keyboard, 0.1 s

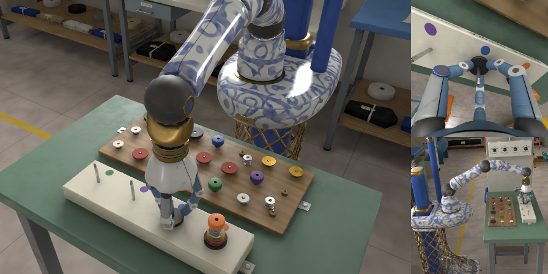R -49 560 484, -1 100 0, 77 1 -63, 28, tips 0 -22 147, 19 12 146, -19 12 146. Base. Camera 1498, 1 62 79, 100 -2 0

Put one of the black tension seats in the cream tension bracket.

> x15 thumb 0 -9 2 index 8 5 3 middle -8 4 3
